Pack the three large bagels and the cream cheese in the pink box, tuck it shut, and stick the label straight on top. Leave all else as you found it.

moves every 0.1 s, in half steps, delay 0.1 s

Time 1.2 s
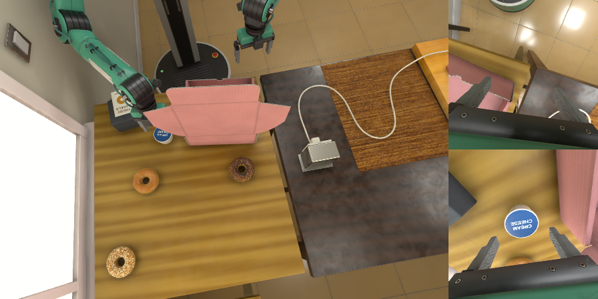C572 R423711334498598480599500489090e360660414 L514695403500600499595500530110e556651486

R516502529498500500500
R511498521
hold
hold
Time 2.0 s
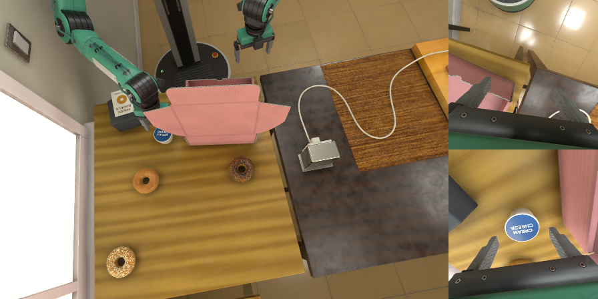C572 R426711338498598479599500490090e361662415 L514695403500600499595500530110e556651486

hold
hold
R498500502
R498506500
R498518498
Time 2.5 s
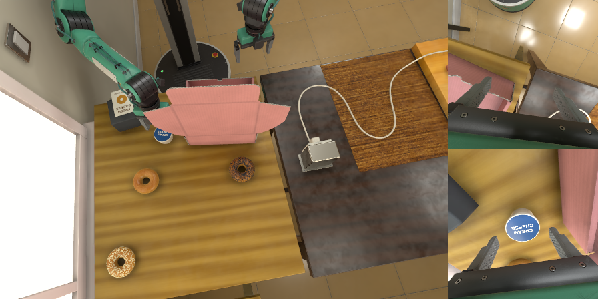C572 R426712338498598479599500490090e360662415 L514695403500600499595500530110e556651486

R498534496
R497548492500500500497
R497550492
R498544494500500500497
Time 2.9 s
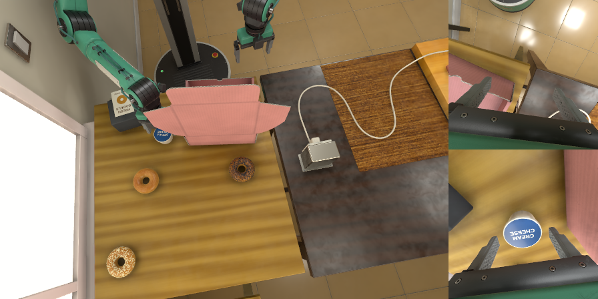C572 R425720336498598480599500489087e363663416 L514695403500600499595500530110e556651486

R498532496
R498520498
hold
R498500502
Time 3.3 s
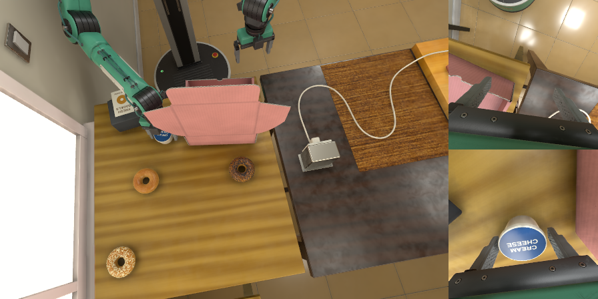C572 R425727335498598480599500489084e365664416 L514695403500600499595500530110e556651486

R498498502500498500497
R498498502500500500496
R500498502498500500497
hold
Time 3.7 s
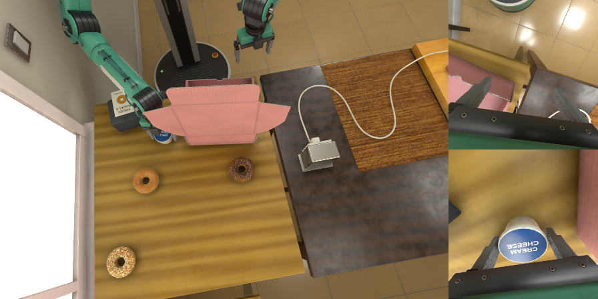C572 R425727335498598480599500489078e365664416 L514695403500600499595500530110e556651486

R498498502500500500497
hold
R498498502500500500497
hold
